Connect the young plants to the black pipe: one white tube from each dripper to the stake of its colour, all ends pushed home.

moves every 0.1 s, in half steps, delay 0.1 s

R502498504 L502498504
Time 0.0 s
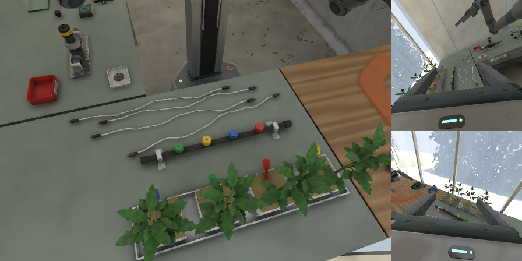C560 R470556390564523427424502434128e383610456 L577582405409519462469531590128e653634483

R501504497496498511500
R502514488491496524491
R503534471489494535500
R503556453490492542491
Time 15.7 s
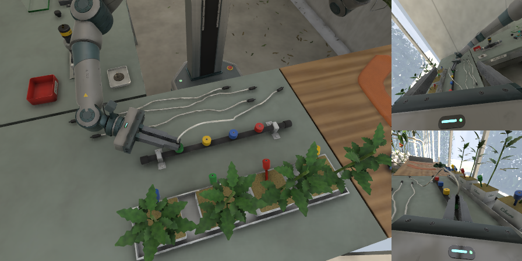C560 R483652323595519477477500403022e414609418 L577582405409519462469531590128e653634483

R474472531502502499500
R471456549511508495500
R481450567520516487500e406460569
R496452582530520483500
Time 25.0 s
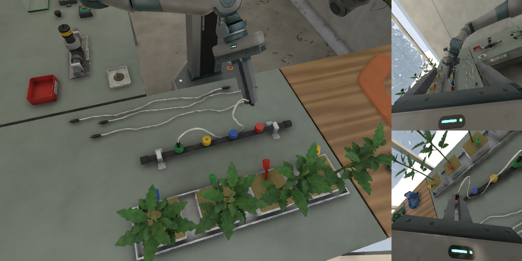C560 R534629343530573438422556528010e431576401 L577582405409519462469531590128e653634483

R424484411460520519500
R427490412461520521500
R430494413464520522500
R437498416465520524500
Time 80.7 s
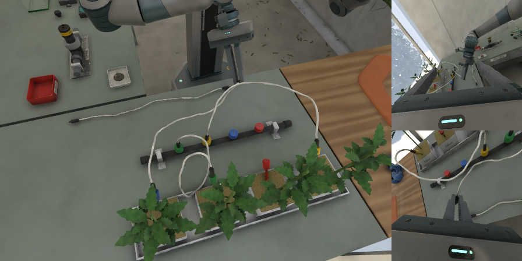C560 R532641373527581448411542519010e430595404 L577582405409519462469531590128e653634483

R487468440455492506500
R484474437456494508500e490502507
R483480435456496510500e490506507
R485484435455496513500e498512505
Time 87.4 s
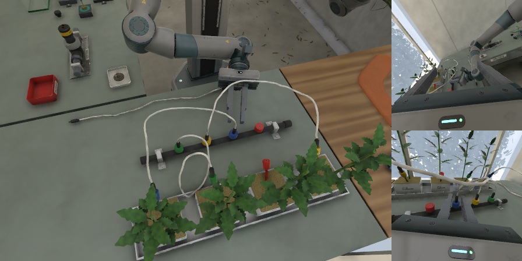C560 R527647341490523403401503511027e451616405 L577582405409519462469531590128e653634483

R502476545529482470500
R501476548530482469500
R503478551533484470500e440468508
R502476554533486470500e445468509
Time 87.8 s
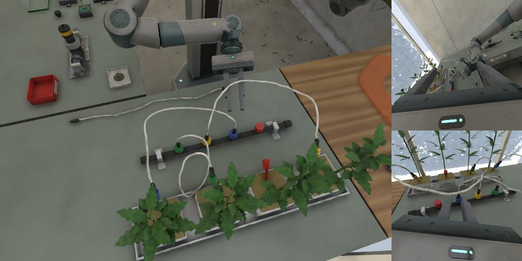C560 R527643349507541409402521502027e439612406 L577582405409519462469531590128e653634483

R502478556534490472500e447470508
R501480558536492471500
R501482558538494473500
R499486559538494473500
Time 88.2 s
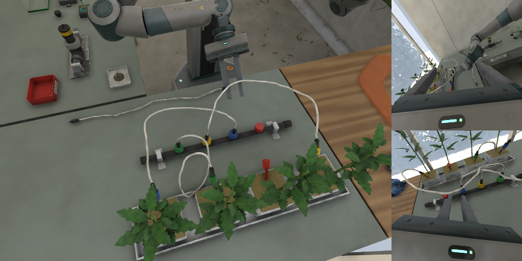C560 R528640359521557421407538502027e430607408 L577582405409519462469531590128e653634483

R499488557539496474500
R498492555540498476500
R500494555540502476500
R501498552540504476500
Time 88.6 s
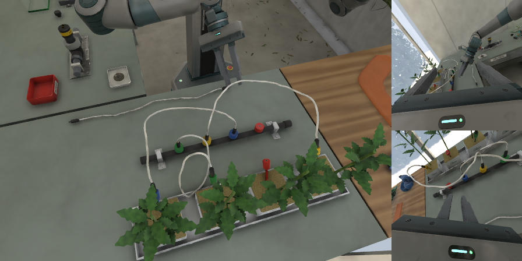C560 R527638369533570437414550511027e422603411 L577582405409519462469531590128e653634483

R499502548541506478500
R498504545541506480500
R499506542541508480500
R498508540541510480500
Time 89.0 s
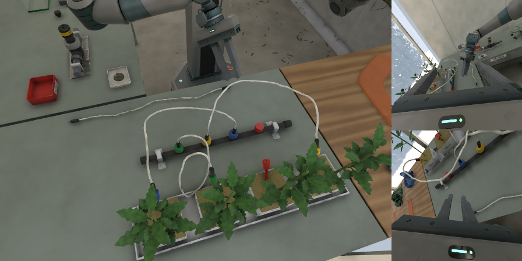C560 R527639377541579454423557528027e417600413 L577582405409519462469531590128e653634483

R499510538542512482500
R497512534542514482500
R498514531541514484500
R497514529541516484500
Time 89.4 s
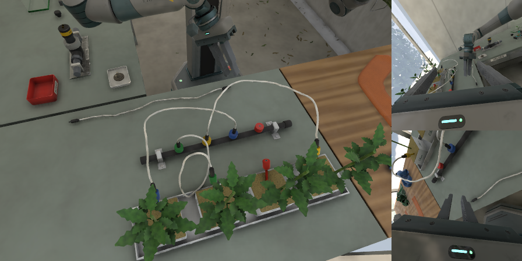C560 R527641384548583472432555549027e413600416 L577582405409519462469531590128e653634483

R497516528541516484500
R498516525541518484500
R499516522539518485500
R501518522540520487500
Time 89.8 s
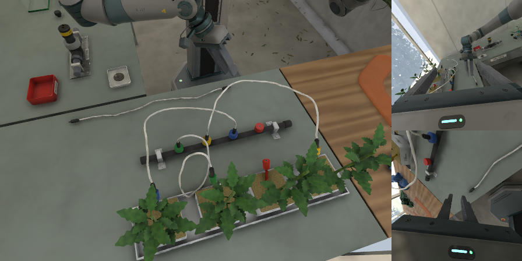C560 R526644388554583488444546569027e410601419 L577582405409519462469531590128e653634483

R500518520540520487500
R498520516540520487500
R497520514539520490500
R499522513539522490500
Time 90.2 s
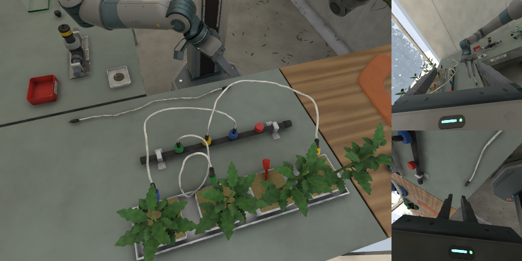C560 R526648391560580502457531585027e408604421 L577582405409519462469531590128e653634483

R501520513539522490500
R500522511540524491500
R500524509538522492500
R500532509530516494500
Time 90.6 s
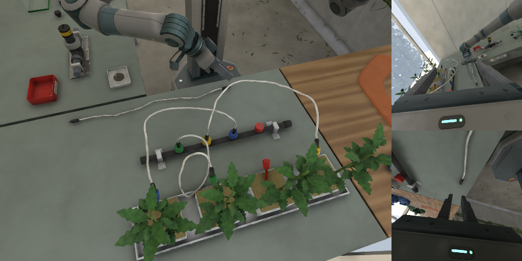C560 R526652393566574512471510595027e406607423 L577582405409519462469531590128e653634483

R501536506517510495500
R500526504
R500512504502502499500
hold
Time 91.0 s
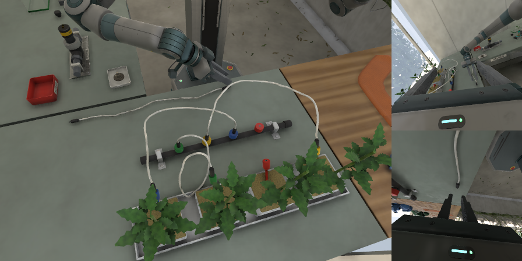C560 R526657393569571516477500597027e406610426 L577582405409519462469531590128e653634483

hold
R501498502
R501502502
R502520499
R502542499e510512498
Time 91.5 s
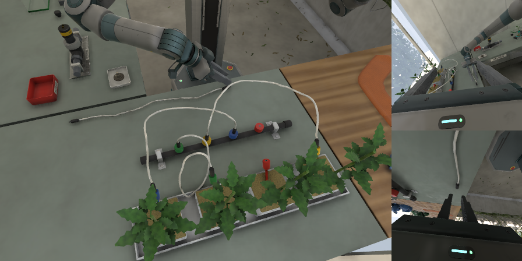C560 R526658393569571516477500597027e406611426 L577582405409519462469531590128e653634483

R502548499e511516500
R502542499500500500497
R501530502
R501520502
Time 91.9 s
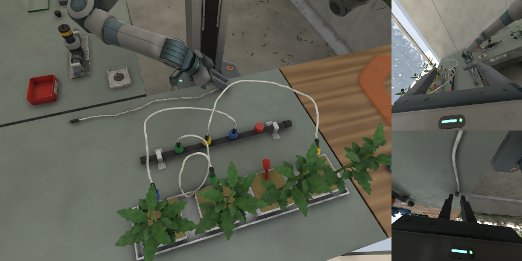C560 R526666393569571517477500597024e407613426 L577582405409519462469531590128e653634483

R501510502
hold
hold
R501500502500500500476
hold
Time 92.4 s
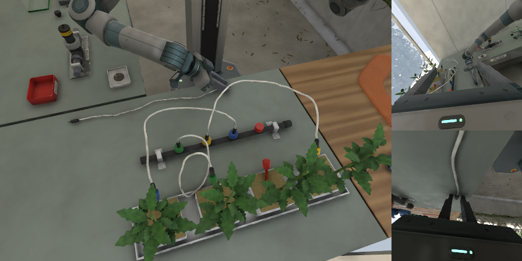C560 R526668393569571517477500597024e408614427 L577582405409519462469531590128e653634483

hold
hold
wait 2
R501476502496498500500
R500452500489496500500
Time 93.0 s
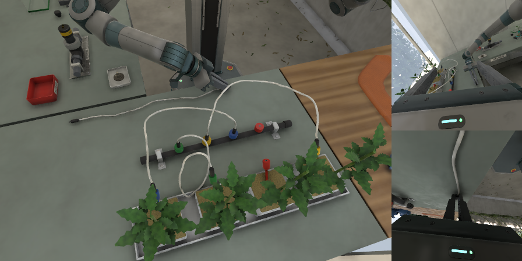C560 R526668393569570517477500597010e408614427 L577582405409519462469531590128e653634483

R501438497477490501500
R500440496467486504500
R501446493460482504500
R503446488458482503500
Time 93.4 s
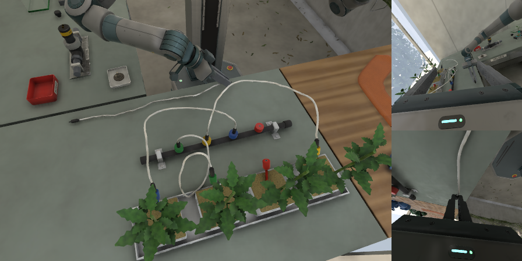C560 R526660392568573512472511595010e406610426 L577582405409519462469531590128e653634483

R504446485458482503500
R504444483458482503500
R503442481458484503500
R503438477458486503500
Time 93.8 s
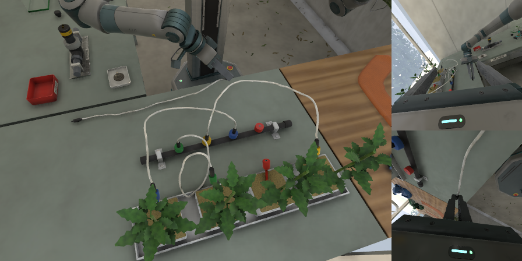C560 R527650389565576499461534585010e405606424 L577582405409519462469531590128e653634483

R504438474456488504500
R505438472456488504500
R505438472457488506500
R505438467457488506500
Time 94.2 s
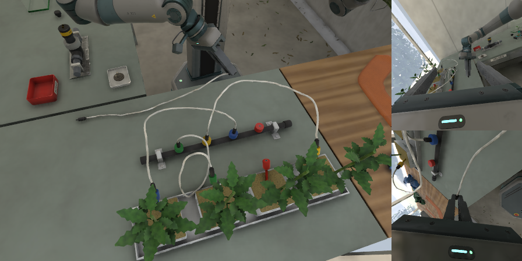C560 R527639385564575484453555569010e405602423 L577582405409519462469531590128e653634483

R506438465455490506500
R507438462455492506500
R508440457456492508500
R508442453456492508500
